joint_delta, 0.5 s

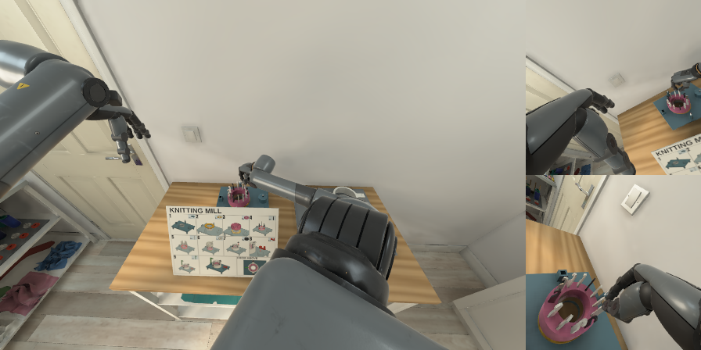R joints -13 50 3 95 30 -41 27, 505 -568 970, 13 -6 -99, 93 -33 15, 0, tips 25 41 123, 24 57 124, 6 44 75, -13 41 67. L joints 94 8 -53 64 68 -74 23, 604 -233 1330, 0 1 -100, -65 76 0, 96, tips 17 13 122, 29 -106 123, 6 -107 125, -18 -107 121. Torso joints 826. Base. Head -58 42. Camera 95 -71 1588, 39 -63 -67, -85 -53 0

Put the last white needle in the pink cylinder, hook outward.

R506488490482490515497500t500506498i500495498m500500500r500500499 B500500500
